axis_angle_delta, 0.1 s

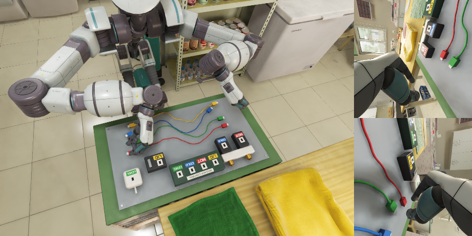R 710 -216 55, 1 -73 -68, 100 2 0, 13, tips 22 34 153, 23 82 154, 9 54 93. L 696 341 130, 7 73 -68, -100 9 0, 14, tips 22 -34 153, 23 -82 154, 9 -55 93. Base. Camera 1080 -190 840, -48 24 -85, 37 93 5

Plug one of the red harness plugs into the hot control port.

right position: 0.4 0.0 -0.7; rotation: 0.93 -0.34 0.15 0.1; gripper: 1.0; thumb: 0.0 0.4 -0.1; index: 0.0 -0.3 -0.1; middle: 0.0 0.0 -0.1
left position: 0.0 0.0 0.0; rotation: -0.91 -0.28 -0.30 0.1; thumb: 0.0 0.0 0.0; index: 0.0 0.0 0.0; middle: 0.0 0.0 0.0
base: 0.0 0.0 0.0
